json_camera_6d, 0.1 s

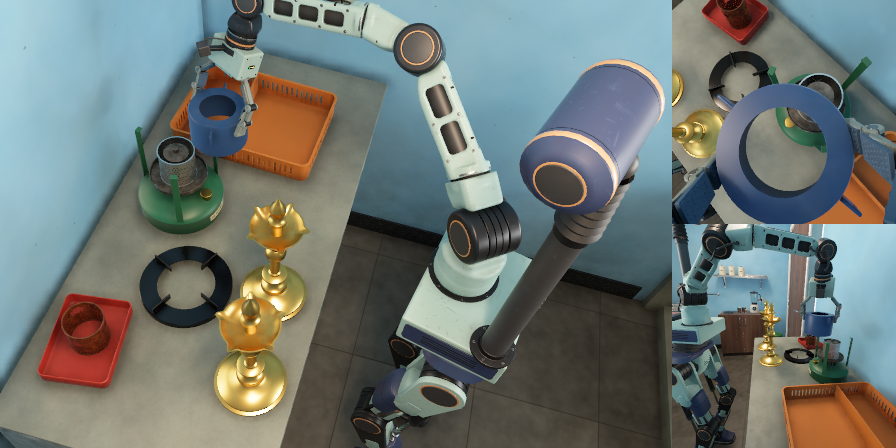R -263 -240 1477, -35 74 57, -73 -60 33, 128. Base. Camera 1417, 10 -57 -81
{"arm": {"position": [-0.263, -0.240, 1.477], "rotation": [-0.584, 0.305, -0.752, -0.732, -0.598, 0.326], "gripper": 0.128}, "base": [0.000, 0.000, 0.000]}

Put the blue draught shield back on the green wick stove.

{"arm": {"position": [-0.308, -0.238, 1.476], "rotation": [-0.681, 0.214, -0.700, -0.617, -0.684, 0.390], "gripper": 0.119}, "base": [0.000, 0.000, 0.000]}
